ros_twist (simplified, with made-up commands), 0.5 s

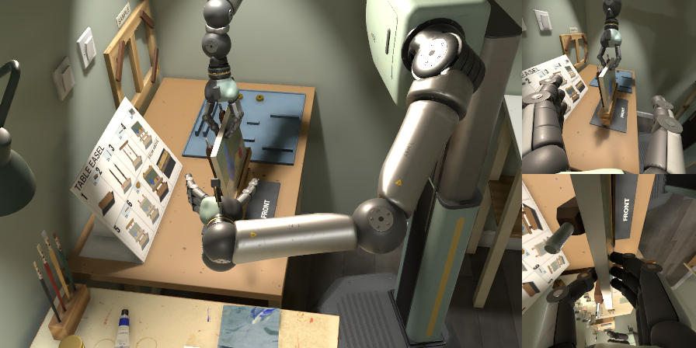R 509 -103 293, -2 35 -94, -96 25 11, 14, tips 0 -22 145, 23 10 147, 0 9 147, -23 8 147. L 535 189 356, -7 -99 -15, -100 7 -1, 126, tips 0 76 145, 23 -74 147, 0 -74 147, -23 -74 147. Base. Camera 540 1180 1249, -7 -75 -66, -99 12 -3

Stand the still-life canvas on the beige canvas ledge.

right_twist: {linear: {x: 0.008, y: -0.003, z: 0.036}, angular: {x: 0.00, y: 0.00, z: 0.00}}
right_gripper: {position: 0.032}
right_thumb: {thumb_x: 0.000, thumb_y: -0.022, thumb_z: 0.000}
right_index: {index_x: 0.000, index_y: 0.026, index_z: 0.000}
right_middle: {middle_x: 0.000, middle_y: 0.026, middle_z: 0.000}
right_ring: {ring_x: 0.000, ring_y: 0.026, ring_z: 0.000}
left_twist: {linear: {x: 0.000, y: 0.000, z: 0.000}, angular: {x: 0.00, y: 0.00, z: 0.00}}
left_gripper: {position: 0.126}
left_thumb: {thumb_x: 0.000, thumb_y: 0.000, thumb_z: 0.000}
left_index: {index_x: 0.000, index_y: 0.000, index_z: 0.000}
left_middle: {middle_x: 0.000, middle_y: 0.000, middle_z: 0.000}
left_ring: {ring_x: 0.000, ring_y: 0.000, ring_z: 0.000}
cmd_vel: {linear: {x: 0.000, y: 0.000}, angular: {z: 0.000}}
